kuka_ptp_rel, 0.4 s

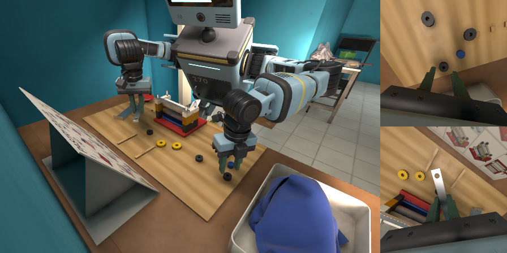R joints 140 17 -93 77 -77 94 24, 581 -70 142, -1 0 -100, 59 -81 0, 17. L joints 139 45 -106 83 -80 85 84, 602 312 63, 0 0 -100, -74 67 0, 39. Torso joints 262. Base. Camera 1002 401 470, -72 -42 -55, -51 86 2

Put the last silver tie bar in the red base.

R: PTP_REL {A1 0.00, A2 1.46, A3 2.39, A4 6.05, A5 0.07, A6 1.29, A7 -21.78}
R: GRIP(0.0)
L: PTP_REL {A1 -0.20, A2 -0.05, A3 -0.07, A4 -0.06, A5 -0.05, A6 -0.17, A7 -0.02}
SET_torso({t1 1.5})
